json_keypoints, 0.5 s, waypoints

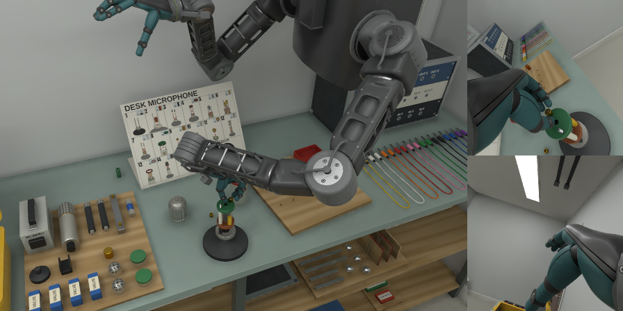R 583 -63 629, 76 30 -57, 61 -7 79, 96, tips 15 -12 123, 21 106 124, 4 106 125, -13 107 122. L 378 110 186, 0 -1 -100, 100 7 0, 17, tips 15 -31 125, 24 -63 126, 6 -63 125, -10 -40 66. Base. Camera 734 885 1009, -33 -71 -62, -91 41 2
{"right": {"points": [491.0, -99.1, 697.7, 547.2, -58.7, 583.8, 618.3, -66.6, 675.1], "thumb": [15.0, -12.1, 123.1], "index": [21.1, 105.7, 124.2], "middle": [4.0, 106.3, 125.3], "ring": [-12.5, 106.7, 121.6]}, "left": {"points": [378.2, 110.8, 305.6, 396.9, 111.3, 185.6, 359.8, 108.7, 185.6], "thumb": [15.1, -30.8, 124.6], "index": [23.5, -63.1, 125.6], "middle": [6.4, -62.8, 125.2], "ring": [-9.8, -40.4, 65.9]}, "base": [0.0, 0.0, 0.000]}

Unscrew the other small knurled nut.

{"right": {"points": [490.9, -99.1, 697.2, 547.0, -58.6, 583.3, 618.1, -66.6, 674.5], "thumb": [14.9, -12.0, 123.1]}, "left": {"points": [378.7, 110.5, 305.3, 393.3, 110.4, 185.3, 362.9, 110.5, 185.4], "thumb": [15.1, -36.8, 124.6], "index": [23.5, -57.1, 125.6], "middle": [6.4, -57.8, 125.2], "ring": [-9.8, -39.9, 65.4]}, "base": [-0.5, 0.0, 0.000]}
